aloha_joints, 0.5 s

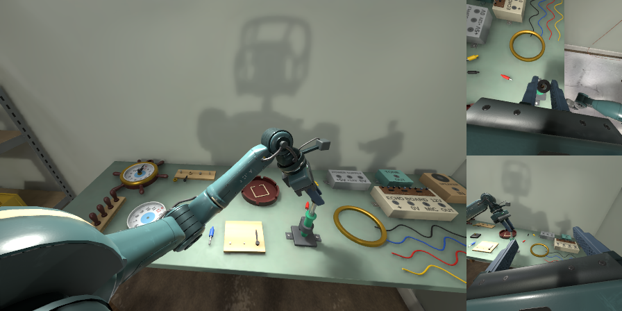R joints -6 25 65 144 -81 80 -40, 323 -340 378, 87 48 -7, 47 -80 37, 110. L joints 46 9 -29 91 -124 92 -29, 533 3 194, 19 -61 -77, -96 -30 0, 25. Torso joints 399. Base. Head 28 34. Camera 108 42 567, 73 39 -55, 47 -88 0
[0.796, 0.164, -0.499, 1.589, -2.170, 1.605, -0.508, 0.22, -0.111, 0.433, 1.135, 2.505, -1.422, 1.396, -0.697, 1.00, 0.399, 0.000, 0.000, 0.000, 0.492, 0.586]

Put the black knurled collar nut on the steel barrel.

[0.783, 0.169, -0.503, 1.590, -2.172, 1.594, -0.515, 0.00, -0.111, 0.433, 1.135, 2.505, -1.422, 1.396, -0.697, 1.00, 0.399, 0.000, 0.000, 0.000, 0.491, 0.586]
